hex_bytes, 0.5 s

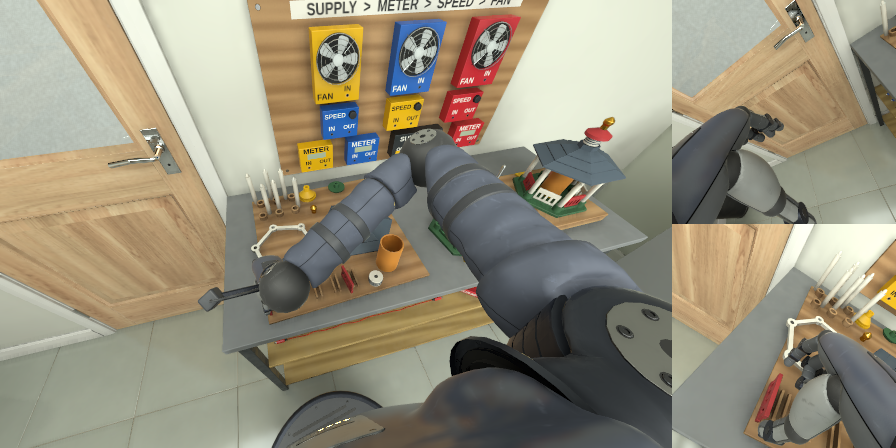R -162 523 249, -20 98 -7, -34 0 94, 47, tips 15 4 125, 15 90 125, 6 43 74, -10 40 66, -21 39 60. L -462 290 120, 0 100 0, 41 0 -91, 96, tips 15 12 123, 21 -106 124, 4 -106 125, -13 -107 122, -28 -104 102. Base. Camera 602, 0 76 65, 100 0 0

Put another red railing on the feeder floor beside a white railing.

7B48059088008008008B37FF8187F38007B1800800800800800800800800800800800800800800800800000800800800800800800800800800800800800800800800800800800
